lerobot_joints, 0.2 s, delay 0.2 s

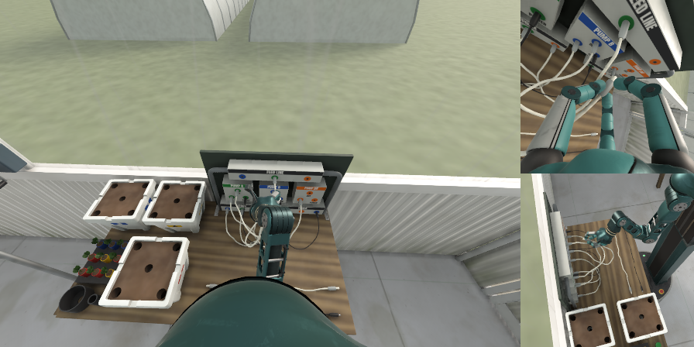R joints 17 5 137 27 -105 79, 480 -102 1104, 62 -41 -67, -22 -91 35, 16, tips 0 -12 154, 18 10 153, -15 8 154. Torso joints 801. Base. Camera 108 -8 1694, 67 -7 -74, -10 -100 0
{"j1.pos": 16.6, "j2.pos": 4.6, "j3.pos": 137.4, "j4.pos": 26.8, "j5.pos": -105.1, "j6.pos": 79.4, "grip.pos": 11, "thumb_x.pos": 0.0, "thumb_y.pos": -11.9, "thumb_z.pos": 154.2, "index_x.pos": 17.5, "index_y.pos": 10.1, "index_z.pos": 152.6, "middle_x.pos": -14.6, "middle_y.pos": 8.4, "middle_z.pos": 153.6, "t1.pos": 800.5, "forward.pos": 0.0, "left.pos": 0.0, "turn_left.pos": 0.0}

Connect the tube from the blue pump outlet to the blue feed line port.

{"j1.pos": 8.3, "j2.pos": 11.4, "j3.pos": 133.4, "j4.pos": 31.5, "j5.pos": -109.0, "j6.pos": 74.9, "grip.pos": 1, "thumb_x.pos": 0.0, "thumb_y.pos": 2.9, "thumb_z.pos": 146.9, "index_x.pos": 17.4, "index_y.pos": 10.2, "index_z.pos": 152.6, "middle_x.pos": 1.4, "middle_y.pos": -2.1, "middle_z.pos": 144.0, "t1.pos": 800.5, "forward.pos": 0.1, "left.pos": 0.0, "turn_left.pos": 0.0}
